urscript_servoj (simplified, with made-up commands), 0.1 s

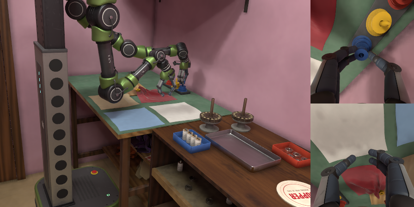R joints -13 2 122 -15 -86 -161, 500 -157 888, 0 0 -100, -98 18 0, 30, tips 0 -24 145, 12 23 146, -12 23 147. L joints -19 48 48 -31 -70 -128, 760 48 883, 0 0 -100, 87 50 0, 22, tips 0 20 145, 12 -20 146, -12 -20 146. Torso joints 586. Base. Camera -405 -1582 1445, 47 81 -35, 87 -48 6
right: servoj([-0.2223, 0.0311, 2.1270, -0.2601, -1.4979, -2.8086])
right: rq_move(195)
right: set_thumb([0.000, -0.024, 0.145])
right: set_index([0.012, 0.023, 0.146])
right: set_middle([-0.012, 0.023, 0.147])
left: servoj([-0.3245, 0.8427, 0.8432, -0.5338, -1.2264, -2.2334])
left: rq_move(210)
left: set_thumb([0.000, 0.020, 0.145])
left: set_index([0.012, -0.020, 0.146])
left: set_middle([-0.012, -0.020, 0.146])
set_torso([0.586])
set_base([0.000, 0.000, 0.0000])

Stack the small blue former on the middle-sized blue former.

left: servoj([-0.3242, 0.8429, 0.8253, -0.5373, -1.2109, -2.2239])
left: rq_move(239)
left: set_thumb([0.000, 0.008, 0.141])
left: set_index([0.012, -0.011, 0.143])
left: set_middle([-0.012, -0.009, 0.143])
set_base([0.000, 0.000, 0.0001])
